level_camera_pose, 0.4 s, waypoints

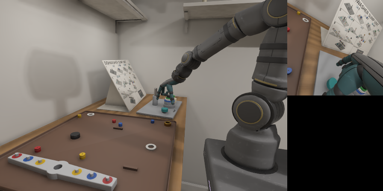R 105 192 726, -7 100 -6, -62 0 79, 61, tips 13 -10 103, 13 89 104, 5 37 63. Base. Camera 283, 1 23 97, 100 -3 0
R526548431493600494438500579061t500500500i500500500m500500500 B500500500

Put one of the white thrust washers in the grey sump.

R515547432492599493434500575034t500518489i500480488
